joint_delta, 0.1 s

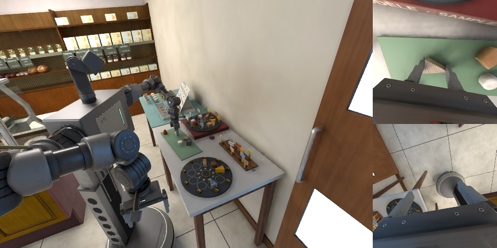R joints 135 52 -130 129 -71 18 -137, 410 -359 1142, 0 0 -100, -88 -47 0, 110. L joints 86 83 -122 116 -57 -15 -37, 301 518 884, 0 0 -100, 42 -91 0, 50. Torso joints 834. Base. Camera 628 -663 1667, -17 85 -50, 99 14 -9

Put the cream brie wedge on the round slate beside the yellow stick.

L512508508510479504505499 B500500500
